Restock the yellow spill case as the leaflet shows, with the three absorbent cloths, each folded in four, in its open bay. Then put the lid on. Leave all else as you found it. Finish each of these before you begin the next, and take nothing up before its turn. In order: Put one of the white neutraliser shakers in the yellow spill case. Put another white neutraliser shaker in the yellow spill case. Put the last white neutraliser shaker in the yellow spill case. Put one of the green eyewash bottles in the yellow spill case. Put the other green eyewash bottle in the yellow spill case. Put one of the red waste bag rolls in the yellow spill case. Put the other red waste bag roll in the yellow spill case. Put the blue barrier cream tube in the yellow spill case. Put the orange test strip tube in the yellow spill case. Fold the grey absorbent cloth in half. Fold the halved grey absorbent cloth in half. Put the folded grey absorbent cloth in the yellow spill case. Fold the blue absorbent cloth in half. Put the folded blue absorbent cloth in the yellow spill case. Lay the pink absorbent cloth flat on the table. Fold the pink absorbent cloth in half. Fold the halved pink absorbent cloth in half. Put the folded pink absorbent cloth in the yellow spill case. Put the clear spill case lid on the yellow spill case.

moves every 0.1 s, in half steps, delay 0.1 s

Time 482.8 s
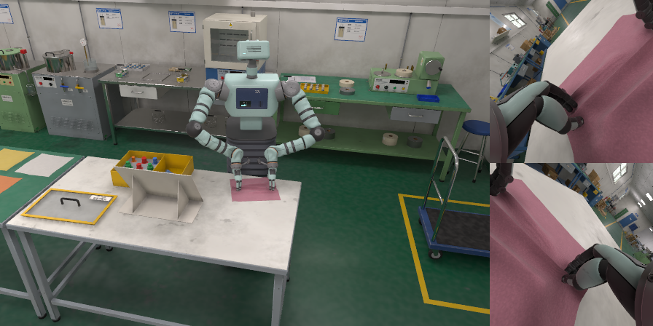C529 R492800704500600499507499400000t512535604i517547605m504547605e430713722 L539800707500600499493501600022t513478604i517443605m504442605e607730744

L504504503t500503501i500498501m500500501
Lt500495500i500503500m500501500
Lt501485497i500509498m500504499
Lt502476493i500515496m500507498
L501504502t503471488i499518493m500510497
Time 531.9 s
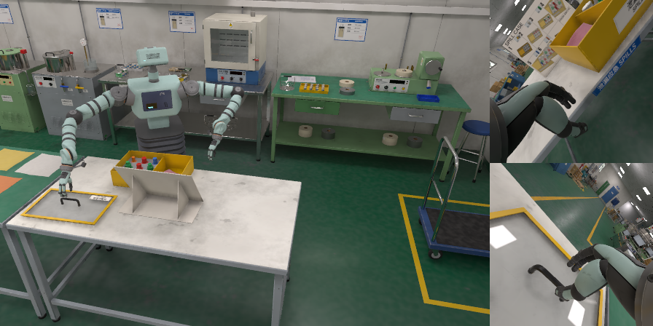C529 R265780663500600500482500402041t512513604i518566605m503566605e254710754 L450786773500600500534500594040t512487604i518434605m503434605e489706850

R501502502
R498506501t501500500i500499500m500499500 L498498501
R498512501
R498516501t501501500
R498520501497500499500t500505500i500497500m500498500
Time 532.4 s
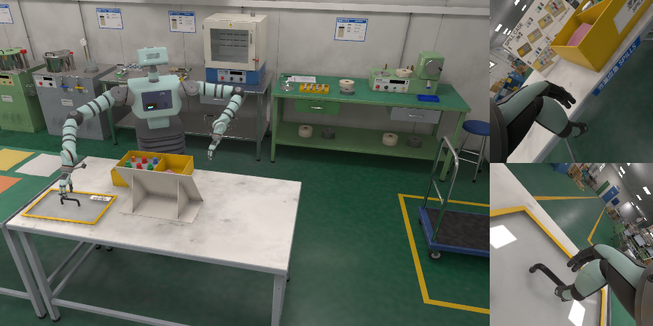C529 R265783663500600500482500402040t513513604i518565605m503565605e255712754 L450786772500600500534500594040t512487604i518434605m503434605e489706850

R498522501t500502500i500498500m500498500
R499522503t500506500i500496500
R499522503t501514497i500490498m500494498
R501520502t500503500i500497500m500496500
R499516503t500509498i500494499m500495499
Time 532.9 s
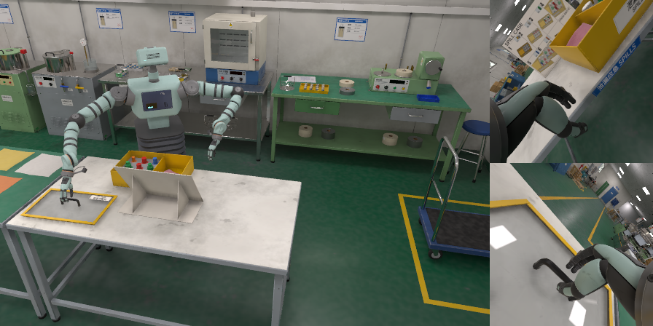C529 R264790663500600499482499402023t513524603i518557604m503560604e257717753 L450787773500600500534500594040t512487604i518434605m503434605e489706850

R499512503t499496501i500501501m500500501
R501508502t500504500i500497500m500499500
Rt501512497i500491498m500496499
Rt500497501i500501500m500499500
hold
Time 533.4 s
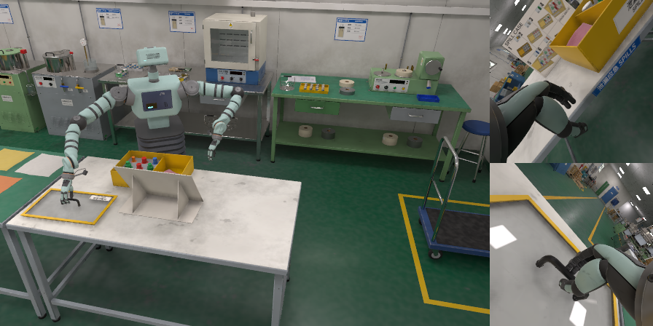C529 R265792663500600499482500402013t513529603i518552604m503557604e258718753 L450787773500600500534500594040t512487604i518434605m503434605e489706850

Rt499490502m500502501
Rt500500501i500499501m500498501
Rt500505500m500496500
Ri500496500m500495500
Rt500506500i500494500m500494500
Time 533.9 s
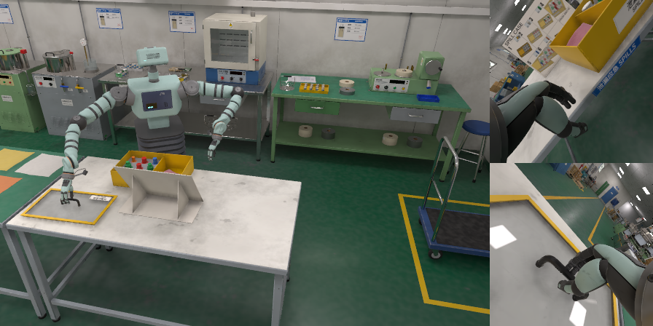C529 R264792662500600499482499402017t513525605i518555606m503555605e258718753 L450787773500600500534500594040t512487604i518434605m503434605e489706850

Rt500505500i500494500m500495500
Rt500504500i500495500m500495500
Rt500505500i500494500m500494500
Rt500501500i500494500m500495500
Rt500499500i500494500m500495500
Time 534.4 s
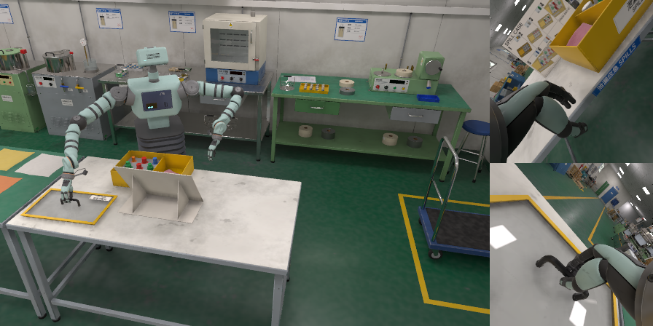C529 R265792663500600499482499402005t513529605i518547606m503547606e258718753 L450787773500600500534500594040t512487604i518434605m503434605e489706850

Rt500502499i500497499m500499499
Rt501514495i499492496m500497498
Rt503528487i499484491m501493495
Rt505538478i498477486m501489494
Rt505534479i499477486m501490494
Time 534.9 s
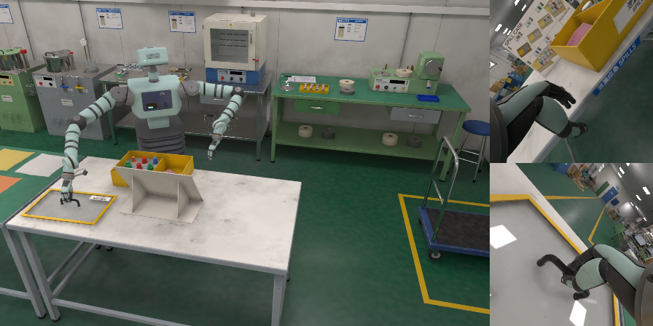C529 R264793662500600500482500402000t513536603i516543604m504542603e258718753 L450787772500600500534500594040t512487604i518434605m503434605e489706850

Rt505530481
Rt505529482
hold
hold
hold
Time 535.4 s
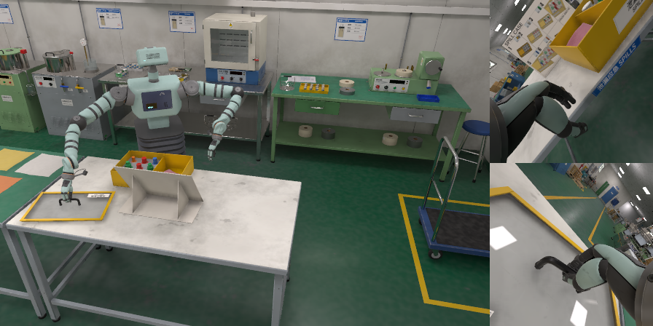C529 R264792662500600499482500402000t513537602i518543604m507542603e258718753 L450787772500600500534500594040t512487604i518434605m503434605e489706850

R500490504
hold
R502490504
hold
hold
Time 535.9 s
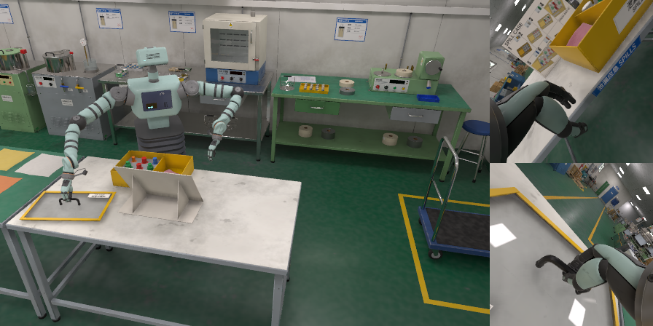C529 R264792663500600499482500402000t513537602i518543604m507542603e258718753 L450787772500600500534500594040t512487604i518434605m503434605e489706850

hold
R501490502
R499488503
R500484504
R502482504
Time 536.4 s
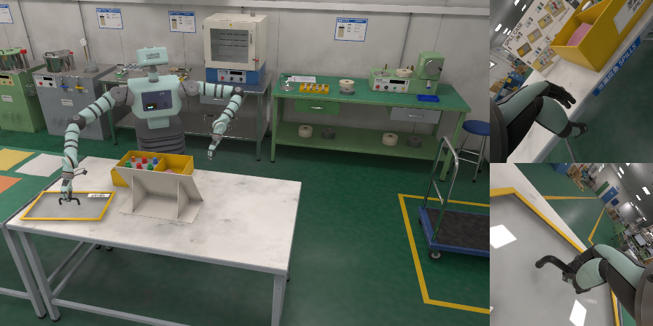C529 R264791663500600499482500402000t513537602i518543604m507542603e257717753 L450787772500600500534500594040t512487604i518434605m503434605e489706850

R502478504
R502476504500502500500
R500478504500504500500
R501480506500504500500
R502480508500504500500
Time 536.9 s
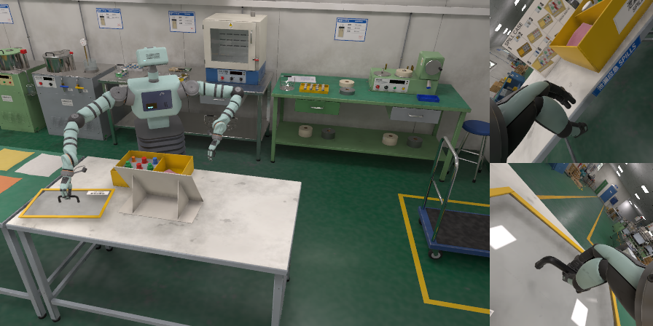C529 R264787663500600500480500402000t513537602i518543604m507542603e255715754 L450787772500600500534500594040t512487604i518434605m503434605e489706850

R502482508500506500500
R503484505
R503488505
R502490504
hold
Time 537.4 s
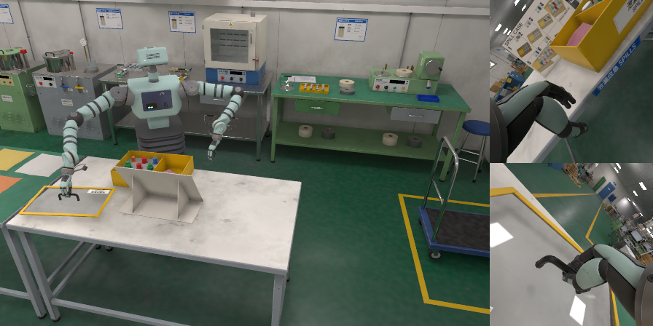C529 R264785664500600500477500403000t513537602i518543604m507542603e254713754 L450787772500600500534500594040t512487604i518434605m503434605e489706850

hold
hold
hold
hold
R502496504
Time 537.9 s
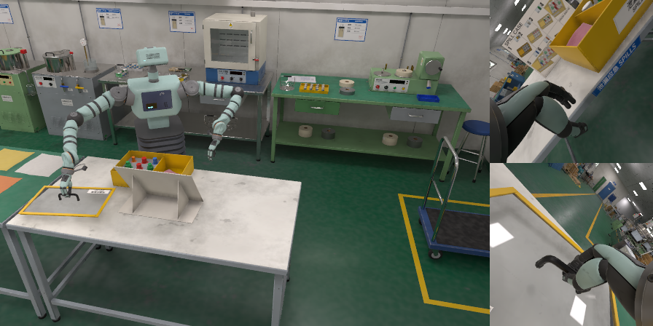C529 R264785664500600500477500403000t513537602i518543604m507542603e254713754 L450787772500600500534500594040t512487604i518434605m503434605e489706850

hold
hold
hold
R502486504 L501492502
R502472504498502501500e501496506 L501478502e498492505
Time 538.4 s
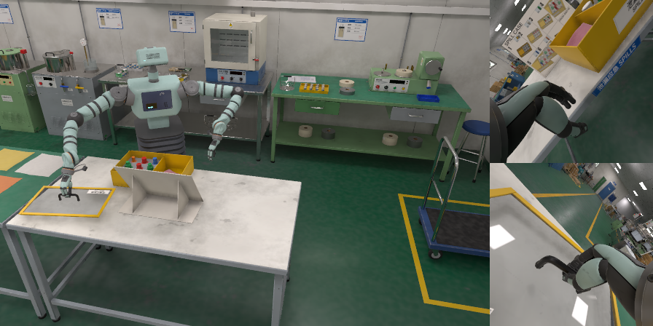C529 R265785664500600500477500403000t513537602i518543604m507542603e254713754 L450786772500600500534500594040t512487604i518434605m503434605e489706850

R502454504e505492511 L502462504497500499500e495480509
R500442504e508482512 L501450506e495466509
R501442506e509480509 L500446504e496462506
R500450504e512480506 L499454503e496468502
R501456502e513480505 L501460502e496470502
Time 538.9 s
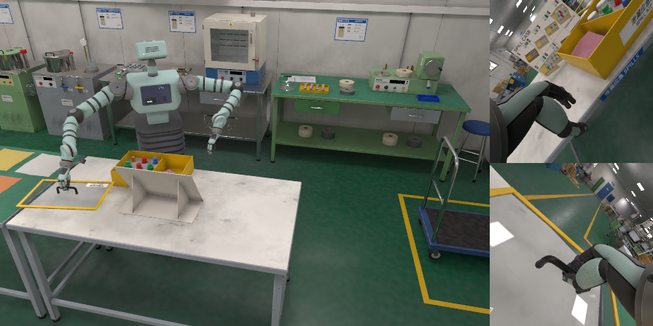C529 R265772664500600499477499403000t513537602i518543604m507542603e255708757 L449773773500600499534501594040t512487604i518434605m503434605e488697853

R501458502e515484504 L501462502e496470502
R501468502e520486504 L501470502501500502500e495476503
Re519500502
L500498504500500500500
hold
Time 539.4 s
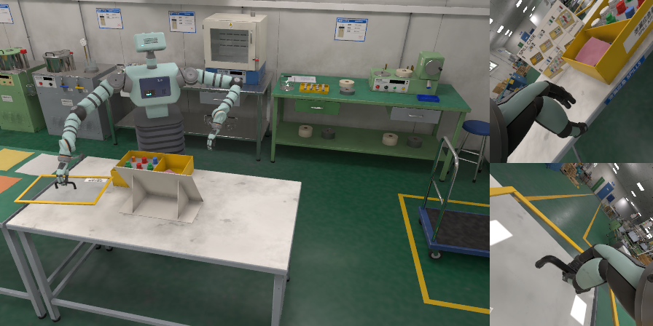C529 R265767664500600500477500403000t513537602i518543604m507542603e259707759 L449768773500600500534500594040t512487604i518434605m503434605e487692854

R501490502
hold
R500490504
R501486511500500500500 L502496504
R504480518t505528483i498477486
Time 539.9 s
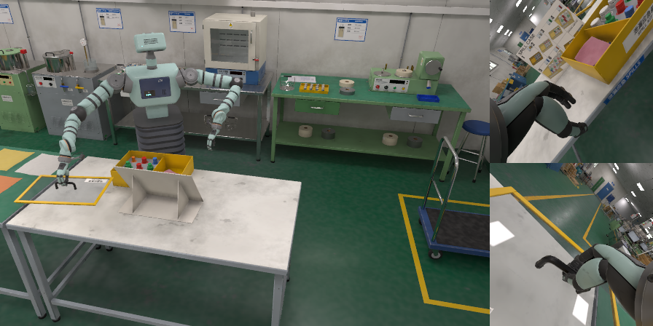C529 R265766664500600499477499403000t513537602i518543604m507542603e257706759 L450768772500600500534500594040t512487604i518434605m503434605e487692854

R506474526
R506468535500502500500
R508466545
R509466551
R509470556502502499500
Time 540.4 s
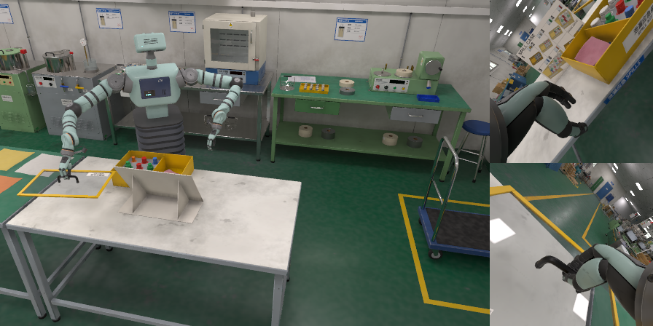C529 R266760674500600499476499403000t513537602i518542604m507542603e247703767 L450768772500600500534500594040t512487604i518434605m503434605e487692854

R511474555
R511480555500502500500
R512484557
R514484557502502499500
R515486559
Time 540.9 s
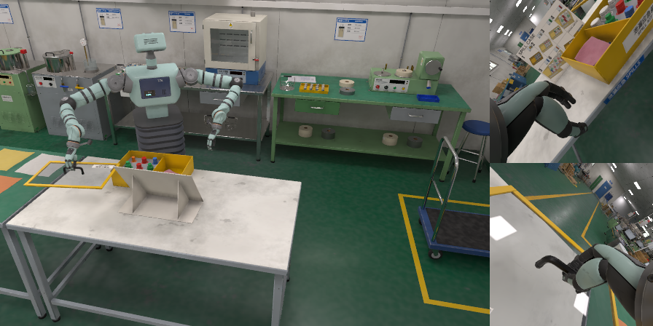C529 R269756689500600499474500403000t513537602i518542604m507542603e238697775 L450768772500600500534500594040t512487604i518434605m503434605e487692854

R518488560502502499500
R520488559500504500500
R519488558
R519490558
R520492555502502499500
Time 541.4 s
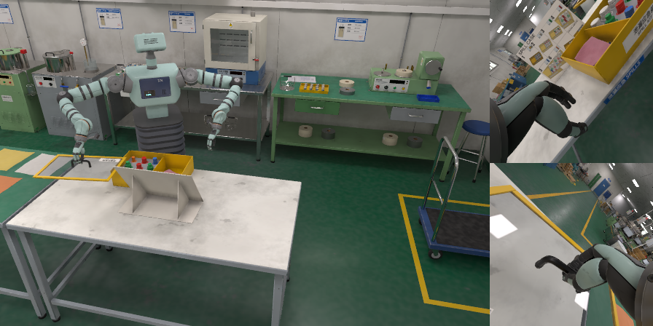C529 R274755705500600499472499404000t513537602i518542604m507542603e233691782 L450768772500600500534500594040t512487604i518434605m503434605e487692854

R522492554
R526494554
R530494552501502502500
R533494551
R539494552
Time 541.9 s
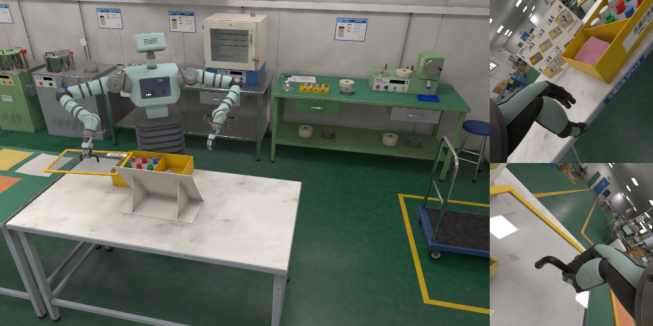C529 R281755719500600500470500404000t513537602i518542604m507542603e231689785 L450768772500600500534500594040t512487604i518434605m503434605e487692854

R541494549502502499500
R544494545
R547494542500502500500
R544494536
R545494529
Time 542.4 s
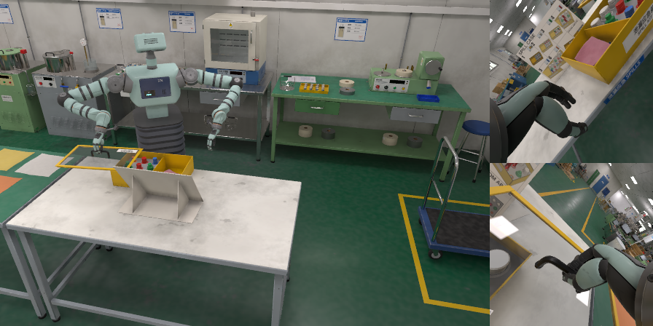C529 R293755731500600500469500405000t513537602i518542604m507542603e233696783 L450768772500600500534500594040t512487604i518434605m503434605e487692853

R546496527
R546496522
R549494519
R553494517
R555496513
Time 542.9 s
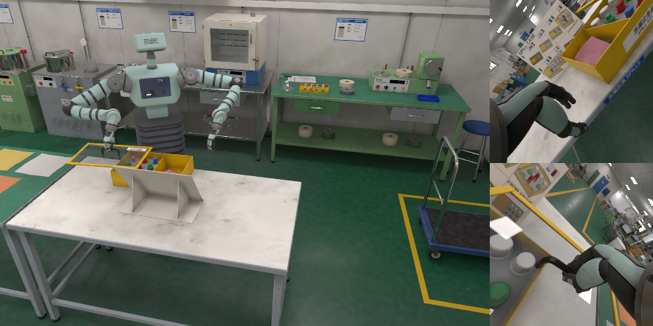C529 R307755736500600500469500405000t513537602i518542604m507542603e242709777 L450768772500600500534500594040t512487604i518434605m503434605e487692854

R557496513
R559496512
R560498509
R560498509
R559496507
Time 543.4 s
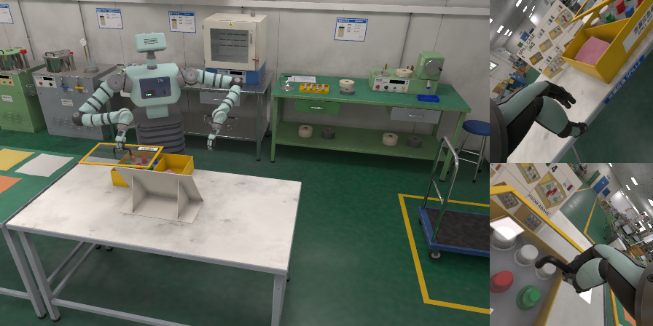C529 R324755739499600500469500405000t513537602i518542604m507542603e257721769 L450768772500600500534500594040t512487604i518434605m503434605e487692854

R558496505
R557496504
R557498504e559508471
R559498503e559496465
R558496501e560512482
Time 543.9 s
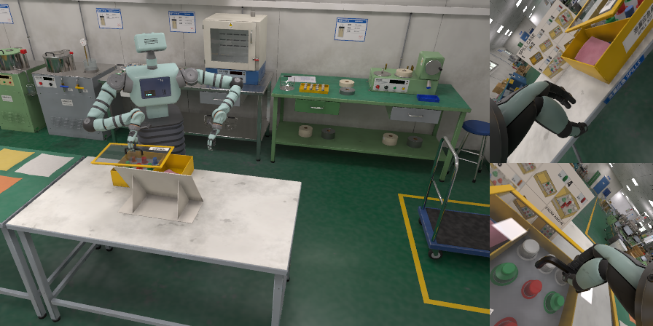C529 R340756739499600500469500405000t513537602i518542604m507542603e274725761 L450768772500600500534500594040t512487604i518434605m503434605e487692854

R556498497e563534505
R556500497499500498500e561530506
R555502498
R553502499
R544502499
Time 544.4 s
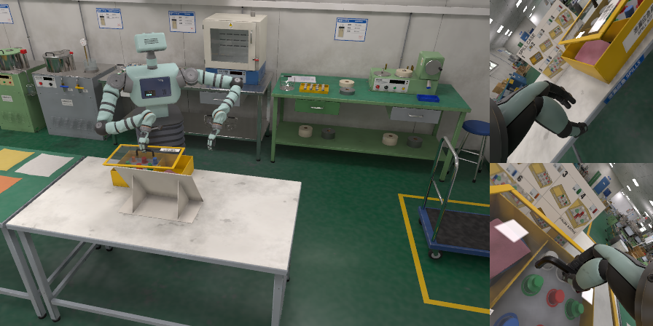C529 R357758738500600500469500405000t513537602i518542604m507542603e291730761 L450768773500600500534500594040t512487604i518434605m503434605e487692854

R535504499
R524506499
R515508499
R506504499
hold
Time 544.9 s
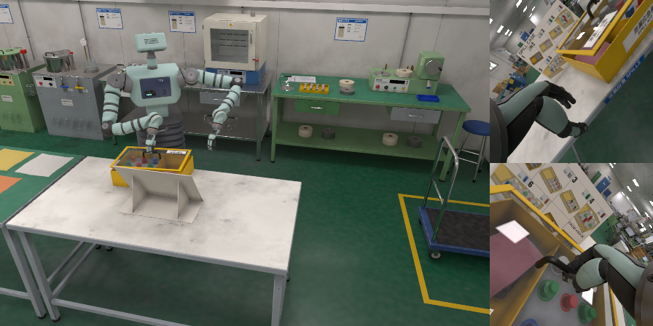C529 R364761738500600500469500405000t513537602i518542604m507542603e297731761 L450768773500600500534500594040t512487604i518434605m503434605e487692854

R496494502
hold
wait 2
R496496502
R494496501
hold
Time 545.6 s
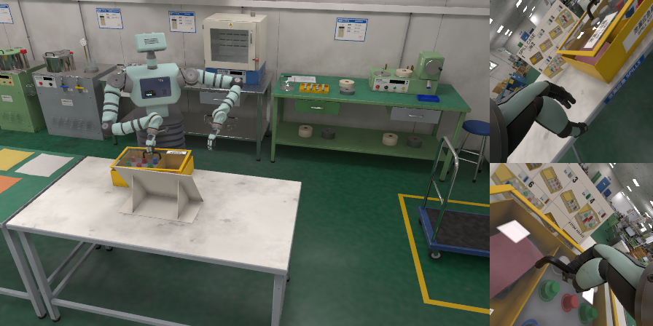C529 R363762738500600500469500405000t513537602i518542604m507542603e297731761 L450768773500600500534500594040t512487604i518434605m503434605e487692854

R495494503
R496494502
hold
R498494501500502500500
R499496503
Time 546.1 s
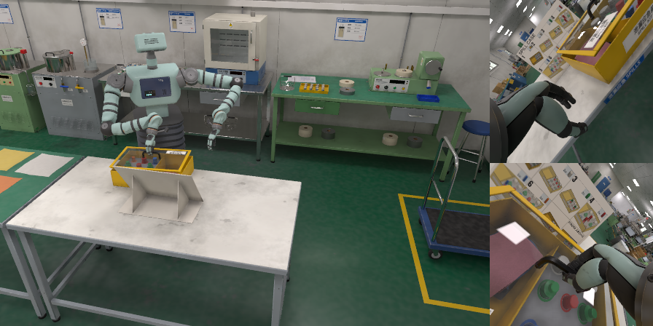C529 R363761738500600500468500405000t513537602i518542604m507542603e297731761 L450768773500600500534500594040t512487604i518434605m503434605e487692854

R499498503
R498500501500502500500
R498502501500504500500
R498504501500504500500
R498504501500504500500
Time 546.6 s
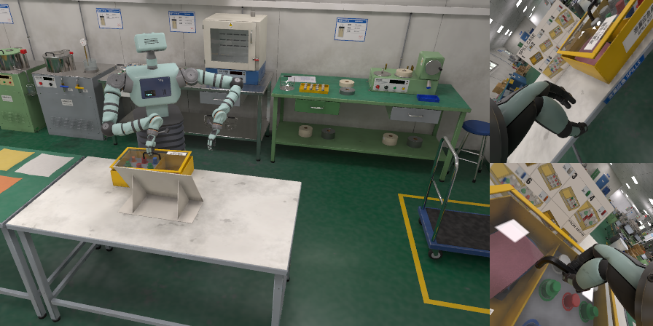C529 R363763738500600500466500406000t513537602i518542604m507542603e297732762 L450768773500600500534500594040t512487604i518434605m503434605e487692854

R499504503502504499500
R499502503
R498500501499502498500
R498498501
R498496501500502500500
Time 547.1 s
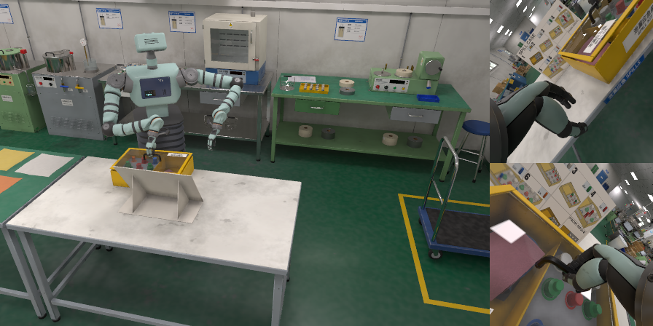C529 R363765738500600501464501407000t513537602i518542604m507542603e298732762 L450768773500600500534500594040t512487604i518434605m503434605e487692854

hold
hold
hold
R496498502i498477485
R496502502
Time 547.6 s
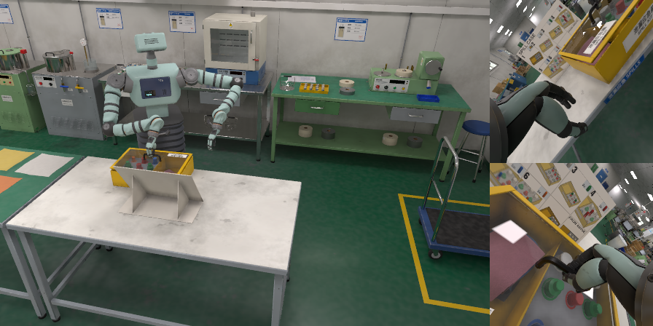C529 R363766738500600501463501407000t513537602i518542604m507542603e298732762 L450768773500600500534500594040t512487604i518434605m503434605e487692854

R496504502
R499504503
R499502503
R496502502
R496502502
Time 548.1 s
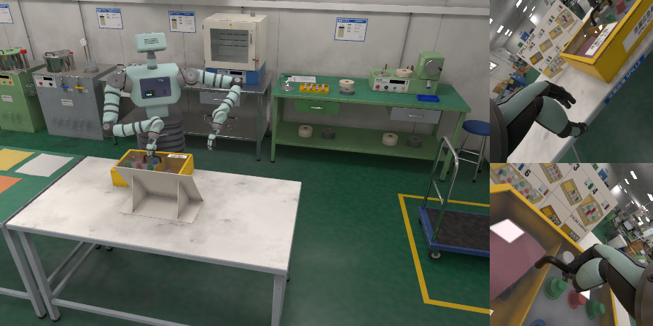C529 R363768738500600501463501407000t513537602i518542604m507542603e298732762 L450768773500600500534500594040t512487604i518434605m503434605e487692854

R498500501
R498500501
hold
R496498502m498492496
R496500502
hold
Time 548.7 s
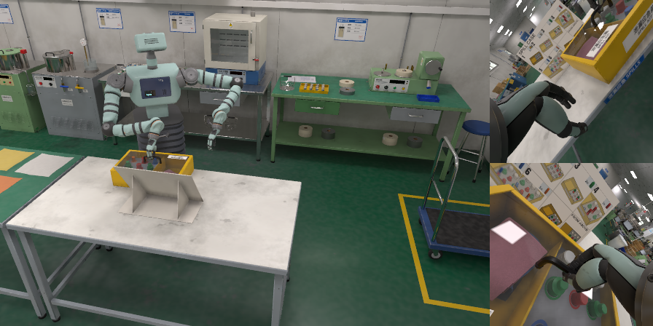C529 R363769738500600501463501407000t513537602i518541603m507541603e297732762 L450768773500600500534500594040t512487604i518434605m503434605e487692854

R496500502t505530481i498478487
hold
hold
Ri498478486
R499506503
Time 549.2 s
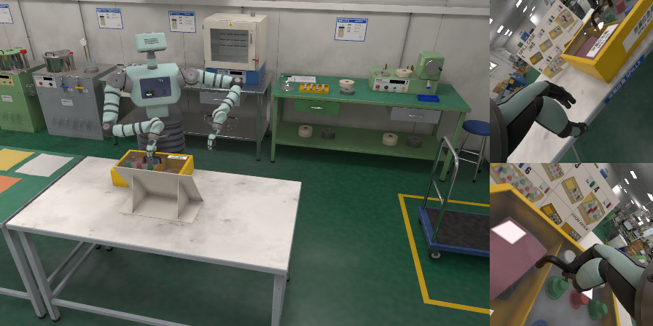C529 R363770738500600501463501407000t513538602i518541604m506541603e297732762 L450768773500600500534500594040t512487604i518434605m503434605e487692854

R498516501
R496516502i498477485
R496514502t506529481i498480487m498492495
R498516501i498480488
R498514501m498491495
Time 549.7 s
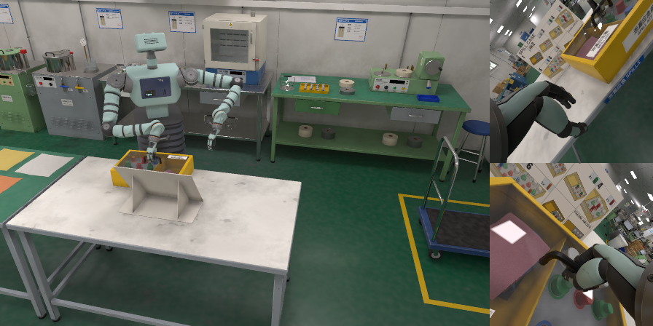C529 R363774737500600501463501407000t511540601i517538603m505541603e297732762 L450768773500600500534500594040t512487604i518434605m503434605e487692854

R496496502500500500500
hold
hold
hold
R497498504t506527481m498491495
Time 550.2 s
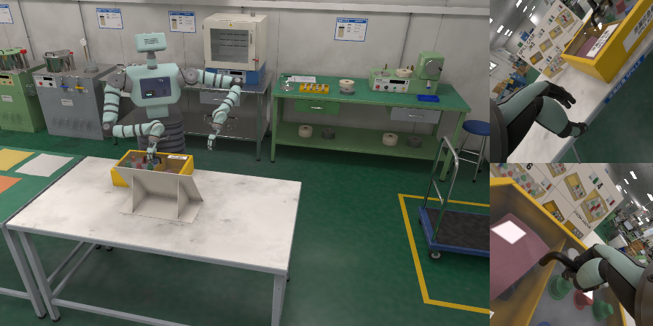C529 R363774737500600501463501407000t512540601i518539603m506541603e297733763 L450768772500600500534500594040t512487604i518434605m503434605e487692854

R497500504t505522486i499486492m497494497
R498506501t504515491i500491496m497497499
R498510501t503507495i501496498m499499500
R496516502t503500499i503502502m500503503
R495520503t503495500i505506503m500505503
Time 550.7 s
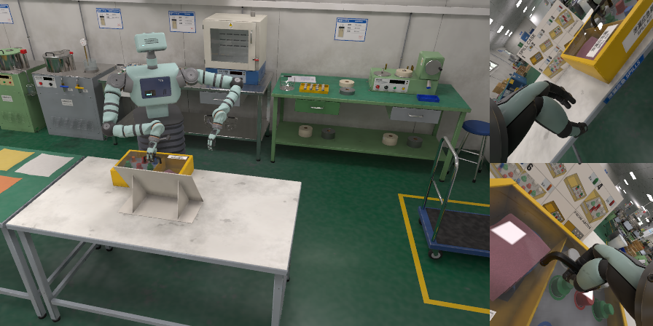C529 R363774737500600500463500407000t510538601i518537602m503541603e297732762 L450768773500600500534500594040t512487604i518434605m503434605e487692853

R496522502t502499500i502505503m500504503
Rt504515493i500496498m500499500
R499524503t506528485i499488492m500494497
Rt507530481i498487490m501493496
Rt506527483i498489492
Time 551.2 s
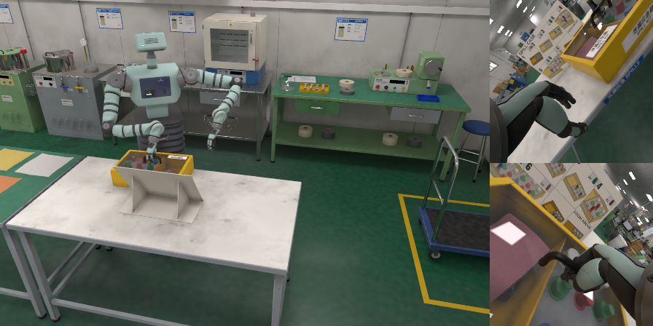C529 R363774737500600500463500407000t511544599i517533600m502539601e297732762 L450768773500600500534500594040t512487604i518434605m503434605e487692853

R498520505t506522485i499489492
R498520505t506521486m502494499
Rt506521487i499489493m502493499
R498522505
hold
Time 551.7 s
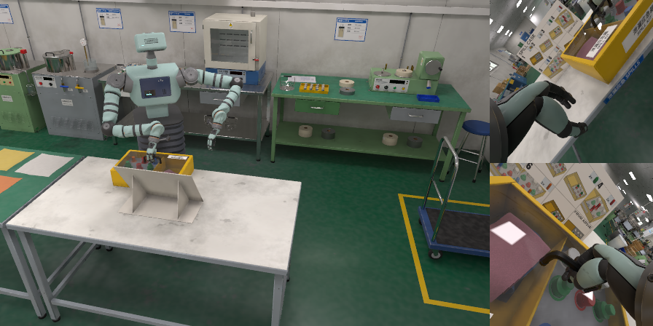C529 R363775737501600500463500407000t511547598i517532599m503536600e297732762 L450768773500600500534500594040t512487604i518434605m503434605e487692853

hold
R497524504
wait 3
R497526504
hold
R497528504
hold
R497530504
hold
hold
R497532504m500499500
hold
hold
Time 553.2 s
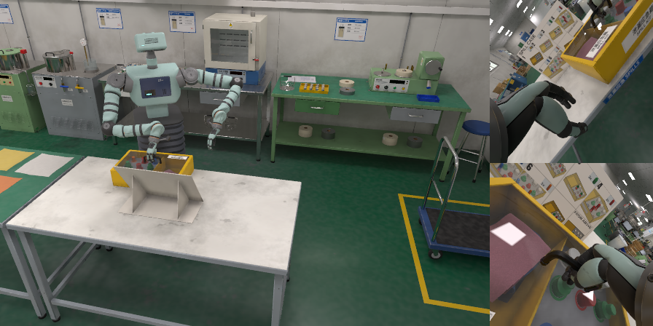C529 R364775737501600499463499407000t511549597i517532599m504534599e297732762 L450768773500600499534501594040t512487604i518434605m503434605e487692853

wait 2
R497522504
R497516504
R496508502
R496500502
R496492502
R496486502t506517488
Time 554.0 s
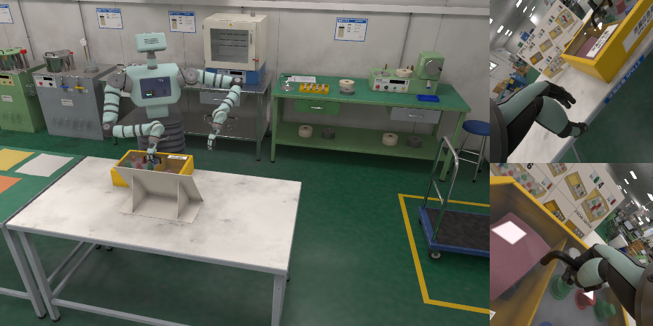C529 R363774737500600501463501407000t511549597i517533600m504534599e297733763 L450768773500600500534500594040t512487604i518434605m503434605e487692853

Rt504506496i500498498m500505502
R497490504t502482505i501516504m499519505
R497492504t501466507i501527504m499530506
Rt500462507i501527504m499530506
Rt501453507i501527505
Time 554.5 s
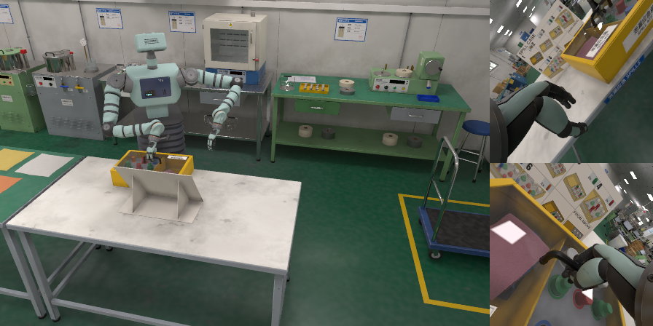C529 R363773738500600500463500407000t512548596i518538599m504538596e297733763 L450768773500600500534500594040t512487604i518434605m503434605e487692854

Rt502446506
Rt500453507i503528508
R498498501t497463507
Rt499472505i503527507
Rt500497500i499508501m500506501
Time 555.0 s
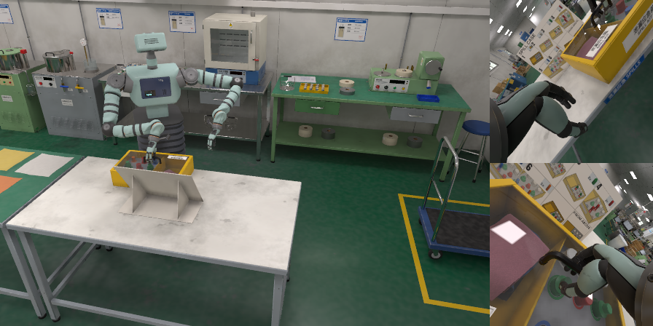C529 R363773737500600501463501407040t511511604i520563606m503563605e297733763 L450768773500600500534500594040t512487604i518434605m503434605e487692854

hold
Rt502501500
Ri499500499
hold
Rt501501501i499499499m501500500
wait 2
R496488502500498500500
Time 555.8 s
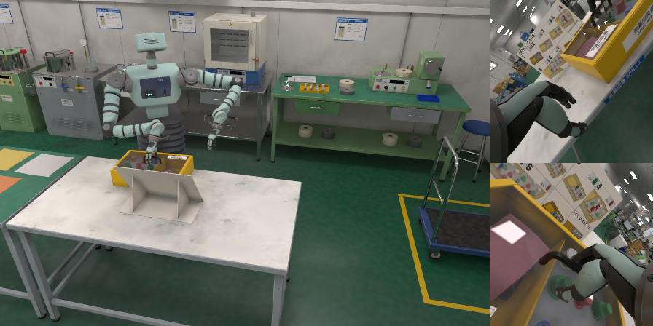C529 R363773737500600501463501407043t512512604i518567605m504567605e297733763 L450768773500600500534500594040t512487604i518434605m503434605e487692854

R496474502500496500500
R498460501500496500500e501492493
R498450501500494500500t500499500i500501500m500501500
R495440503500490500500
R490434503498488501500t500497500i500503500m500503500e495490489
